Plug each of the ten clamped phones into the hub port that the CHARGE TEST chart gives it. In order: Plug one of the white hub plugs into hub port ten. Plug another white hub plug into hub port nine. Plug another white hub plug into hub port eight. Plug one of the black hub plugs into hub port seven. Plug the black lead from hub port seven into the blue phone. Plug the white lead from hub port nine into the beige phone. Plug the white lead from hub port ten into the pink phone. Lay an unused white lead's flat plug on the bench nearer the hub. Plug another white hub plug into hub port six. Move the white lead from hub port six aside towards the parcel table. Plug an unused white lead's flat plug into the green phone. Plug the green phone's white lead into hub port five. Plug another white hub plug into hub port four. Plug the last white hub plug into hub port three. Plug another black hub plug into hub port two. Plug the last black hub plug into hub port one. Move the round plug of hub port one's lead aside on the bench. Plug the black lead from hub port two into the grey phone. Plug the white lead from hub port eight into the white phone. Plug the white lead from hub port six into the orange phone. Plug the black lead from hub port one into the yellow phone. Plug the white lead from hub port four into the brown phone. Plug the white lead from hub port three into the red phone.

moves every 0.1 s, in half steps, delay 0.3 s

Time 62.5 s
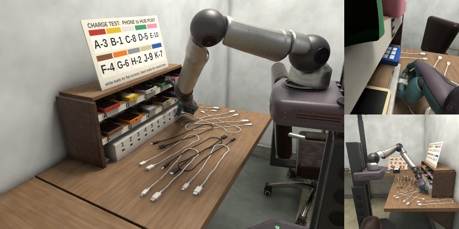C521 R506612538463586534566499575004t517533606i519559609m507545562r490543556l478542551e525509436

Rt507523486
hold
R503498501
hold
hold
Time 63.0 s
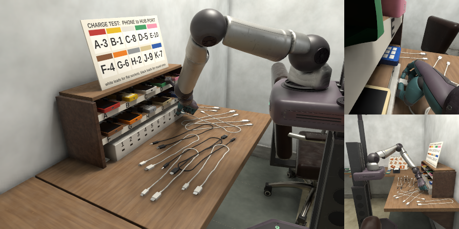C521 R506612538463586534566499575004t517533607i519559609m507545562r490543556l478542551e525509436

hold
Rt503518490i503484490
Rt501506497i501494497
Rt500499500i500501500
Rt500497500i500503500
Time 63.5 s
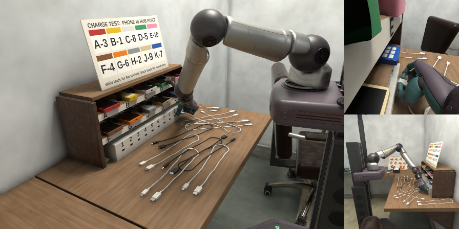C521 R506612538463586534566499575004t520533607i519558608m507545562r490543556l478542551e525509436

Rt500495500i500505500
hold
Rt500497500
hold
Rt501498500
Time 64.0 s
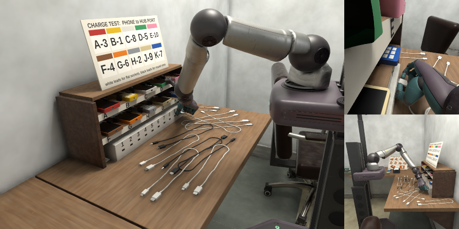C521 R506612538463586534566499575009t519529607i518562609m507545562r490543556l478542551e525509436

hold
R506500499
R524504489499500503500
R543506479
R541504480t499502500i499502500m500499503r500498502l500499502
R524502489t498503500m500499506r500498504l500498503
